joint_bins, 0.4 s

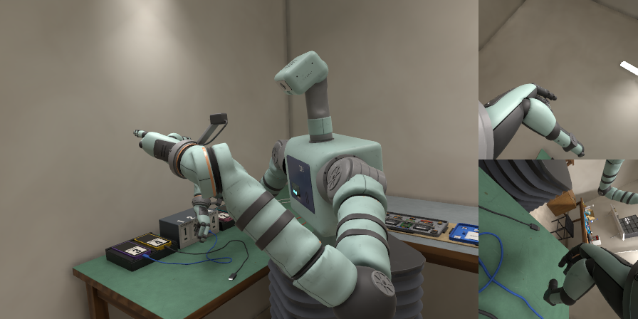R joints 11 45 -2 126 110 -101 -35, 375 -227 96, 34 4 -94, -13 99 -1, 16, tips 14 20 90, 14 60 91, 5 36 62. L joints 34 64 9 114 130 -44 66, 453 215 496, -7 -100 5, -98 6 -21, 61, tips 13 11 103, 13 -89 104, 5 -37 63. Torso joints 265. Base. Camera 431 951 566, -17 -97 -17, -98 18 -5

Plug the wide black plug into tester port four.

144 132 99 130 169 105 91 51 128 128 128 128 128 128 128 128 128 128 128 128 128 128 128 128 191 128 128 128 128 128 128 128 128 128 128 128 128 128
